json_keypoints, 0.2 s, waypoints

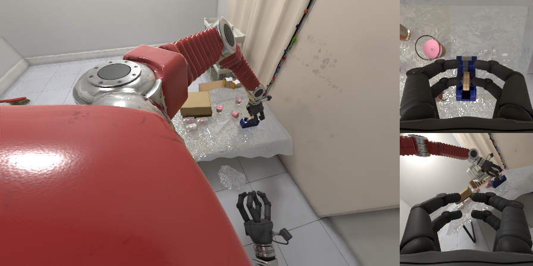R 416 141 178, 20 97 13, 80 -9 -60, 16, tips 18 -16 131, 18 16 130, -18 16 130, -18 -16 130. L 690 547 74, 36 0 -93, -2 -100 -1, 23, tips 18 20 131, 18 -19 131, -18 -19 131, -18 19 131. Camera 207 71 697, 15 57 -81, 97 -25 0
{"right": {"points": [392.4, 24.1, 162.8, 401.9, 142.2, 189.0, 430.8, 139.2, 167.3], "thumb": [18.4, -16.1, 130.6], "index": [18.4, 16.1, 130.4], "middle": [-18.4, 16.1, 130.4], "ring": [-18.4, -16.0, 130.4]}, "left": {"points": [646.7, 547.4, 186.2, 689.3, 525.4, 74.1, 690.4, 568.5, 74.3], "thumb": [18.4, 19.7, 130.9], "index": [18.4, -19.5, 130.8], "middle": [-18.4, -19.0, 130.9], "ring": [-18.4, 19.0, 130.6]}}

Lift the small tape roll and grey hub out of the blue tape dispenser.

{"right": {"points": [392.4, 24.1, 162.8, 401.8, 142.2, 189.0, 430.9, 139.1, 167.2], "thumb": [18.4, -16.3, 130.6], "index": [18.4, 15.7, 130.5], "middle": [-18.4, 15.7, 130.5], "ring": [-18.4, -15.6, 130.5]}, "left": {"points": [638.4, 548.9, 183.6, 688.5, 526.9, 74.9, 689.5, 568.0, 74.8], "thumb": [18.4, 18.6, 130.9], "index": [18.4, -18.2, 130.8], "middle": [-18.4, -19.2, 131.1], "ring": [-18.4, 19.0, 131.0]}}
